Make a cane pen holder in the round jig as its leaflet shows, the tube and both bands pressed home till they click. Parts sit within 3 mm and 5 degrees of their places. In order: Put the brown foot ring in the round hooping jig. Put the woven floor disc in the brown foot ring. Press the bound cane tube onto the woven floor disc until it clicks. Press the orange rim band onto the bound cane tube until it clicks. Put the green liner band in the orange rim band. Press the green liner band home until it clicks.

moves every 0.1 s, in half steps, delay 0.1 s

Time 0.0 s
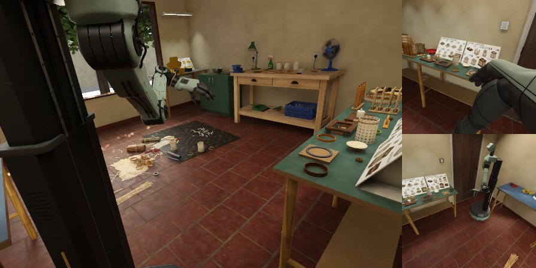C521 R498562543551582527575474439115t519487648i527625649m505626650r484626645e445556463

hold
B500500502
B500500506
B500500512
B500500518
B500500523
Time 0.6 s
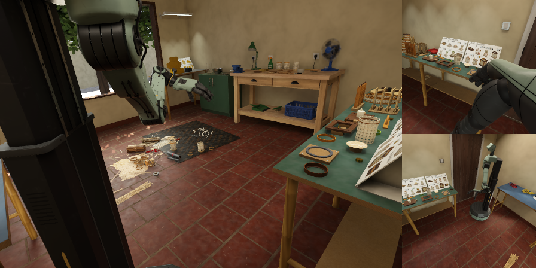C521 R493562546550582529577474441115t519487648i527625649m505626650r484626645e443556464

R498500500 B500500529
B500500534
B500500539
B500500544
R498500500 B500500549
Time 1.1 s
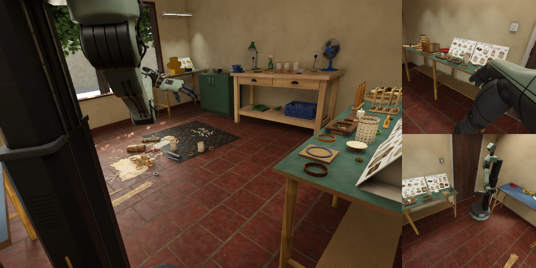C521 R470562553545582535584474452115t519487648i527625649m505626650r484626645e431556465

B500500552
B500500555
B500500559
B500500562
B500500564
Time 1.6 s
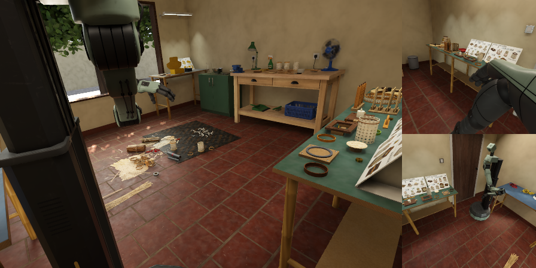C521 R435562558538582544592474470115t519487648i527625649m505626650r484626645e417556465

B500500565
B500500567
R500498498 B500500568
B500500569
B500500568
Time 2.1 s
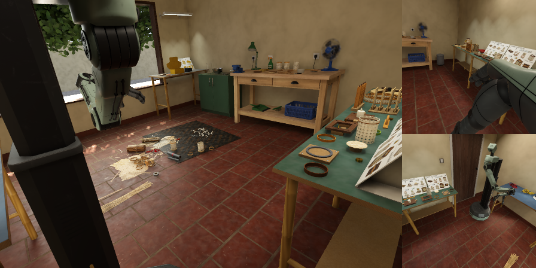C521 R390562555525582552596474494115t519487648i527625649m505626650r484626645e397556460

R500500500 B500500568
B500500566
B500500565
B500500563
B500500560
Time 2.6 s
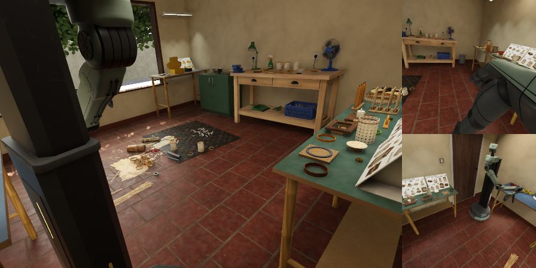C521 R344562538510582557594474521115t519487648i527625649m505626650r484626645e375556447

B500500556
B500500553
B500500550
B500500545
B500500540
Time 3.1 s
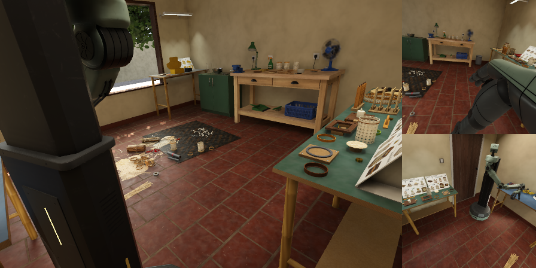C521 R317562520499582558589474538115t519487648i527625649m505626650r484626645e365556437

R502500502 B500500536
B500500531
B500500525
B500500520
B500500514
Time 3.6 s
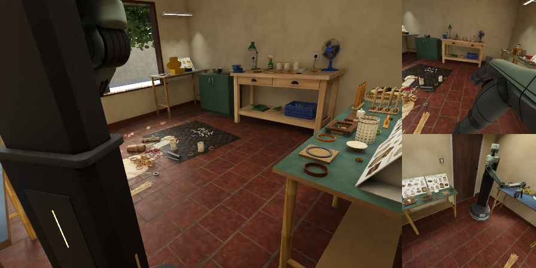C521 R301562506492582557583474549115t519487648i527625649m505626650r484626645e358556429

R502500502 B500500508
hold
B504500499
B509500496
B515500493
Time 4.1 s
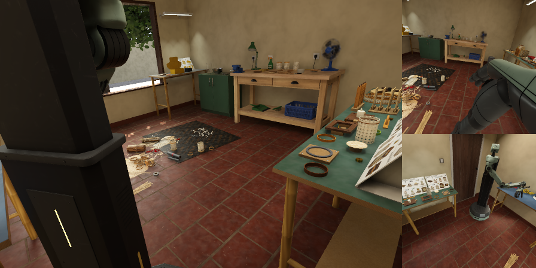C521 R299562504491582557582474550115t519487648i527625649m505626650r484626645e357556428

R502500504 B520500491
B526500489
B531500487
B536499485
B541499483
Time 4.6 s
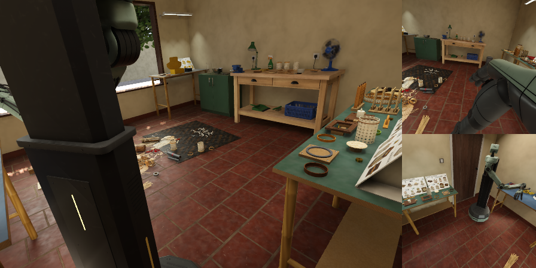C521 R310562525494582558585474546115t519487648i527625649m505626650r484626645e365556447

B545499483
B548499481
B552499479
R502500502 B556499478
B558499477
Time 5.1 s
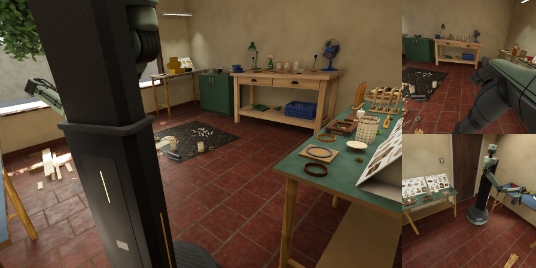C521 R330562560498582558588474540115t519487648i527625649m505626650r484626645e379556478

B560499476
B562498475
B564498474
B564498475
B564498476
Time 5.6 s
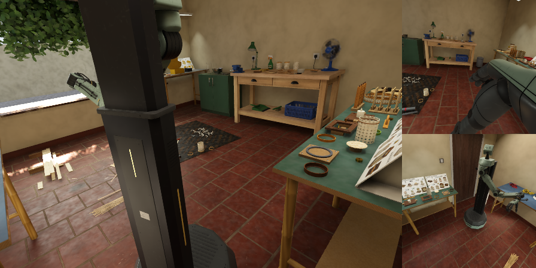C521 R357562598503582558591474532115t519487648i527625649m505626650r484626645e396556507

B564498476
B564499476
B563499476
B560498475
B558498475
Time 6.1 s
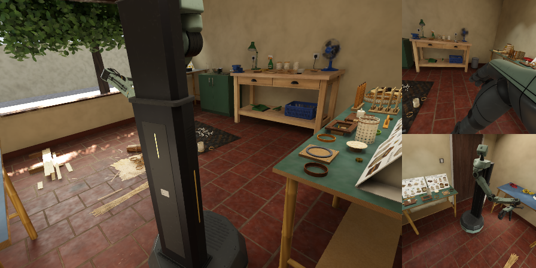C521 R390562637509582557594474523115t519487648i527625649m505626650r484626645e420556543

B556499479
B553499481
B549499480
B545499481
R498498496 B541499484
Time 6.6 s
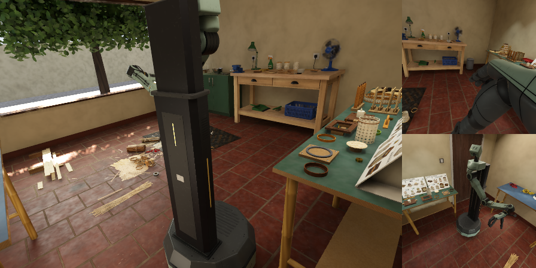C521 R422562667514582556595474515115t519487648i527625649m505626650r484626645e444556572

B536499486
B532499488
B527499490
B521500493
B515500495
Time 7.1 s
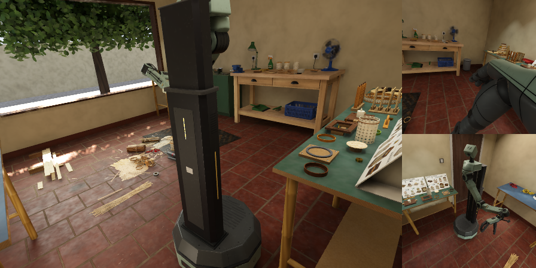C521 R442562685516582555596474510115t519487648i527625649m505626650r484626645e462556591

B510500495
hold
hold
hold
hold
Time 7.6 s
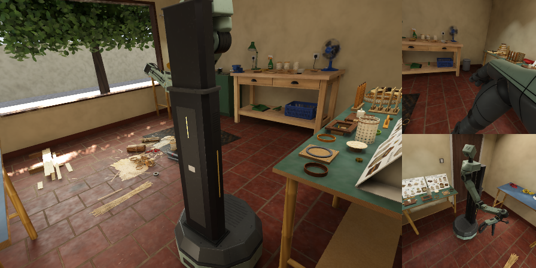C521 R445562687517582555596474509115t519487648i527625649m505626650r484626645e464556593

hold
B500500500
Ri499500500m500496500
Ri497500500m500472496r500482501
Ri494500500m501440475r500449490
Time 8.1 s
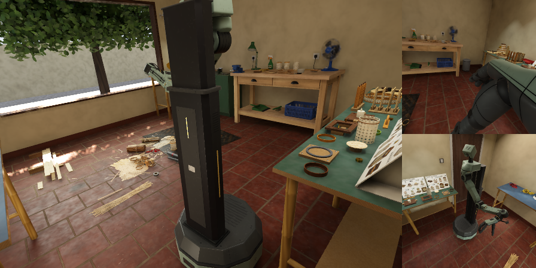C521 R445562687517582555596474509115t519487648i527625649m505623650r484626646e464556593

Ri494500499m502439453r502427457
Rm502462450r503445438
Rm502486470r502477449
Rm501496489r501498476
Rm500498494r500501493
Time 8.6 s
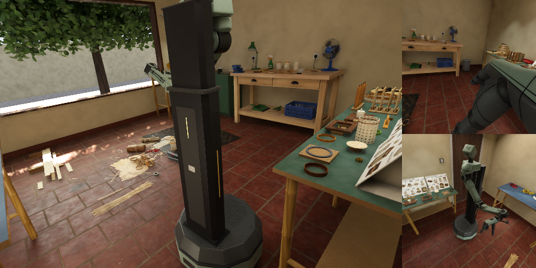C521 R445562687517582555596474509081t520487647i520620650m508553595r486548584e464556593

R502500500t500501500i499500500
R521504510500502500500t500504501i499497500r500500499
R547508521498506500500t500506501
R578512533498510502500t500506501
R605516542498514504500t500511502i500494502m501500498r500500499
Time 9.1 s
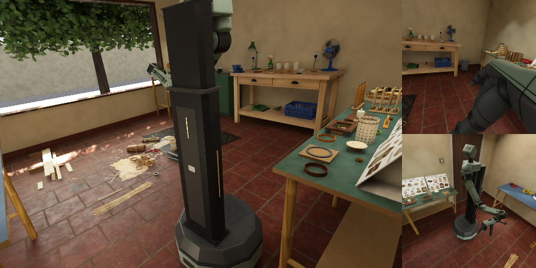C521 R452563690518582554596474506074t520492649i519617650m507552590r486549580e466557594

R620520543498516502500t500501500i500500499m500500499r501500500
R625520538498516502500t500502500i500499500r501500500
R628520532498516502500t500511501i501489501m500500498r500500498
R630518527498516502500t500499500i500501500m500500501r499500500
R631518519500516502500t500497499i500504499
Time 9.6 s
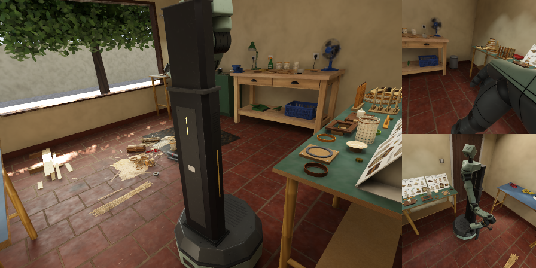C521 R490570701524584548597478491059t520503650i520609652m508552588r487549578e485563602

R630518513500516502500r500500501
R630518507498516502500
R631518501500516502500
R632518495500518502500
R632516489500518502500
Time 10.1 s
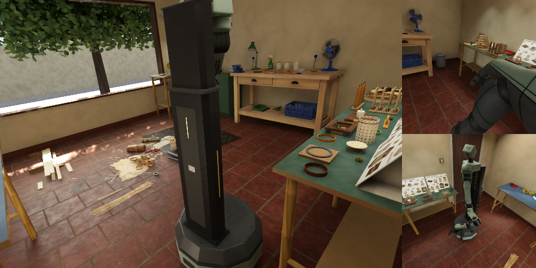C521 R523575702528585545595480478069t520496649i519616650m508552590r487549579e499566604

R631516483500516502500
R630516477500516502500
R627516469500518502500
R627516463500518502500
R624516458500516502500
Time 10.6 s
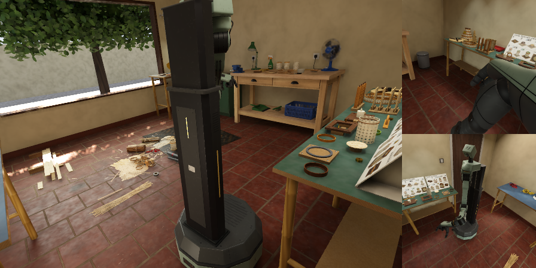C521 R563580694533586539591483461069t520496649i519616650m508552590r487549579e518571601

R623514452502516502500
R621516446502518502500
R618514440500518502500
R613514435500518502500
R611514429502518500500
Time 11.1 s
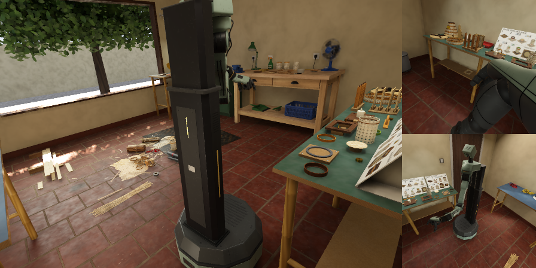C521 R594584680535587535585486448069t520496649i520616650m508552590r487549579e530575596

R608512423502518500500
R605512418502518502500
R599512414502516502500
R594512409502518500500
R590512403502518500500
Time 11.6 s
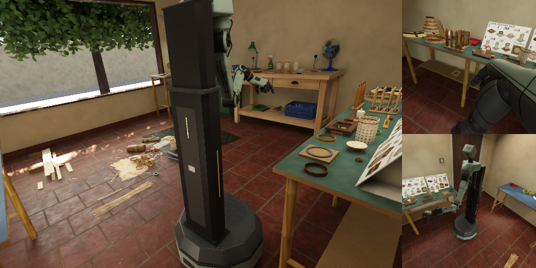C521 R623587657539587531575490435069t520496649i519616650m508552590r487549579e542579587

R585510400502518500500
R581510394502518500500
R576510391502518500500
R570510387502520500500
R564510386502520500500
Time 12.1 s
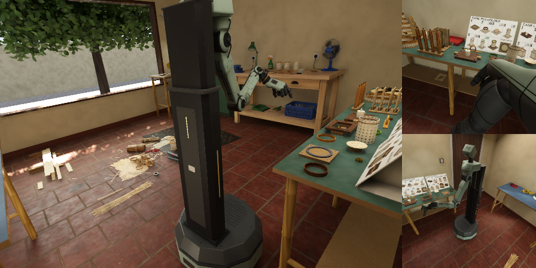C521 R646590628543586527563492423069t520496649i519616650m508552590r487549579e549582575

R557510381502518500500
R550508377502518498500
R544506376502520498500
R538506375502520498500
R532508372502520500500
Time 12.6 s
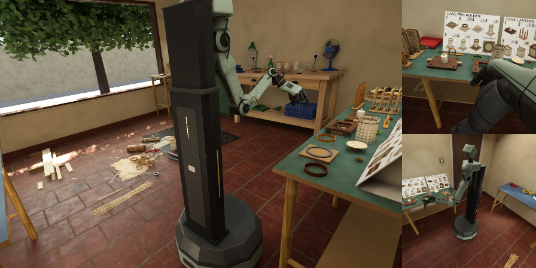C521 R661593593547585521549495413069t520496649i520616650m508552590r487549579e553585562

R525506370502520500500
R517504369502520498500
R509506368500520498500
R503504369500520498500
R497504367502520496500
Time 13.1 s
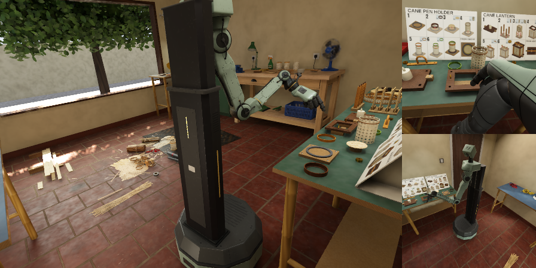C521 R666594556551585514532497405069t520496649i520616650m508552590r487549579e552588550

R489502368502520496500
R481502369500522498500
R475502370500522498500
R470502375502520496500
R477500418500514496500
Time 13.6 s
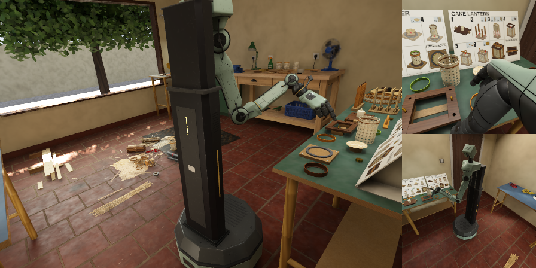C521 R660595516556583506512499401069t520496649i520616650m508552590r487549579e545591539

R491500471
R500500498
hold
hold
hold
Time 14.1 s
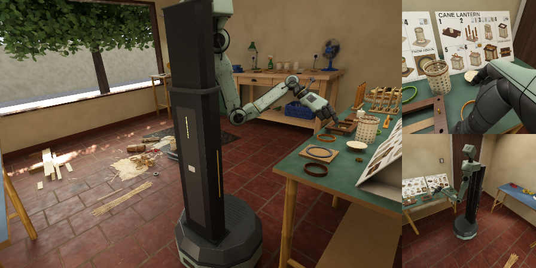C521 R659595512556582504510498400069t520496649i520616650m508552590r487549579e544591538

R478500448502510500500
R456500396502518498500
R444498378502520496500
R438496378502522496500
R431496385500524496500
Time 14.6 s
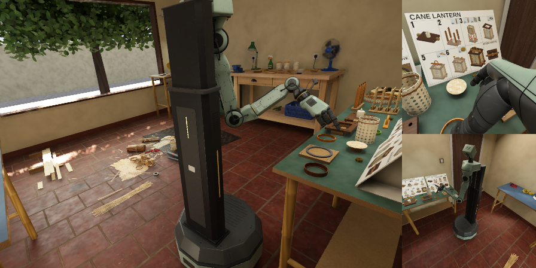C521 R649595491558581498497500400069t520496649i520616650m508552590r487549579e540592535

R423496392500524496500
R418494395498522496500
R412494399498524496500
R405494406498524496500
R399492411497524494500
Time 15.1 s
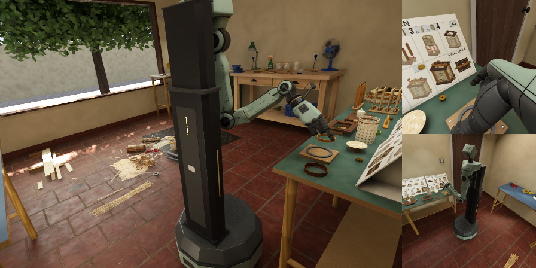C521 R627593461560579486476500403069t520496649i520616650m508552590r487549579e531593533

R394494417497526494500
R393500426498526496500
R402530437496522496500
R420560451496520498500
R453572475
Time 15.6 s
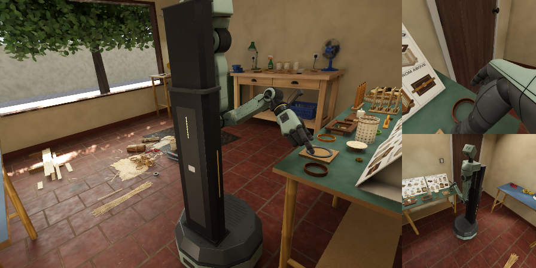C521 R597599439559576471455501411069t520496649i520616650m508552590r487549579e519594539

R483566496
R496542502
hold
hold
hold
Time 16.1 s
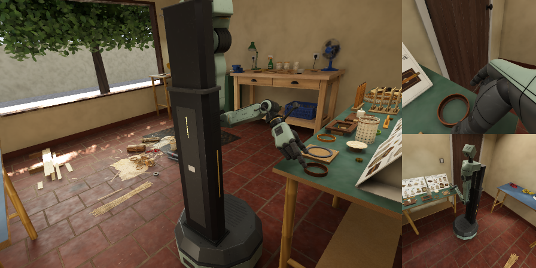C521 R595608438558576470454500411069t520496649i520616650m508552590r487549579e515593543

R515506492t500504500i500497500
R531516486t500506500i500495500
R542526481500500498500t500506500
R544534479t500506500i500496500
R527534487t500506500i500495500
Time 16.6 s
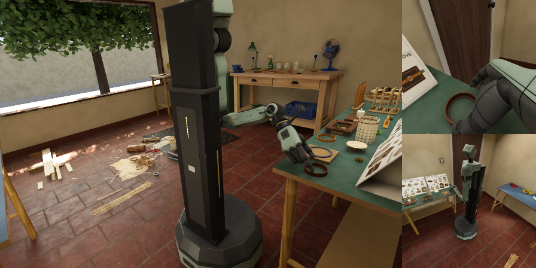C521 R602612435558575469454500411060t520502649i520611650m508552590r487549579e519594539

R511528495t500505500
R502518500t500505500i500495500
Rt499502500i500498500
Rt499506500i500495500m500500497r500500498
Rm500499496r500500496
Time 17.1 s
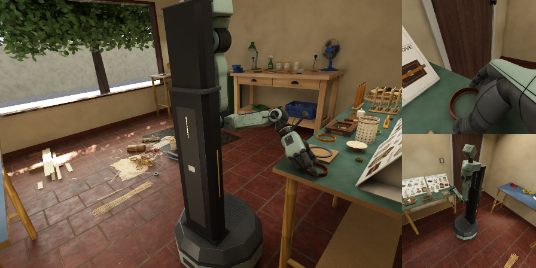C521 R605617434559575469454500411055t520506649i520608650m508552590r487549579e521594537

Ri500494500
Rt499506500m500500496r500500497
Ri500494501m501500496r500500497
hold
R500498500m500501497r500501497
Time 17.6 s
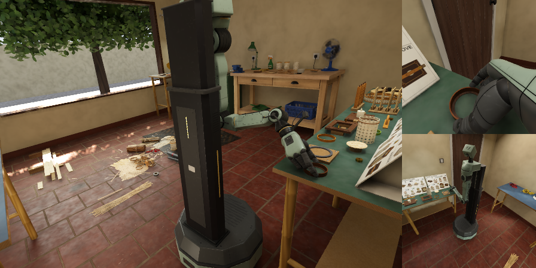C521 R605617434558575469454500411054t520507648i520608650m508552583r487549574e521594537

R503482508
R508466521
R520464548
R528470573
R532474585
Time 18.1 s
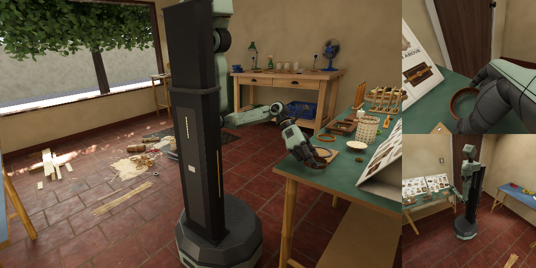C521 R607611441558575469453500412054t519507648i519608650m508553581r487550571e520594538

R534478587502500500500
R534482587
R534486585
R528492571
R522498552
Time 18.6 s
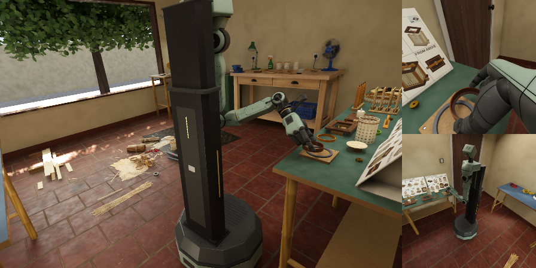C521 R617606467558575469453500412054t519507648i519608650m508553581r487550571e518594538

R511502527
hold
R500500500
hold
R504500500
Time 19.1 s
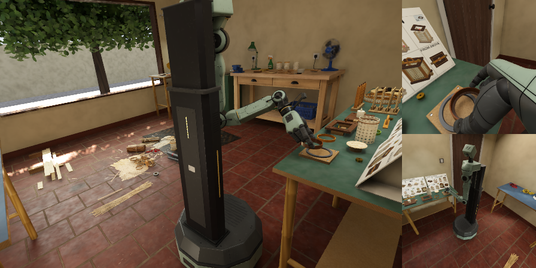C521 R618606470558575470453500412054t519507648i519608650m508553581r487550571e518594538

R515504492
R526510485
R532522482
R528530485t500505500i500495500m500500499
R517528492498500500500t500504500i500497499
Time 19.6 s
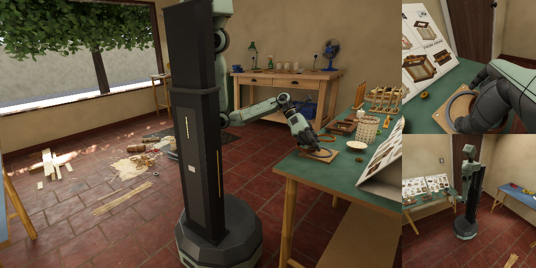C521 R624610467558575470453501412047t519512648i520602651m508553581r487550571e523594537

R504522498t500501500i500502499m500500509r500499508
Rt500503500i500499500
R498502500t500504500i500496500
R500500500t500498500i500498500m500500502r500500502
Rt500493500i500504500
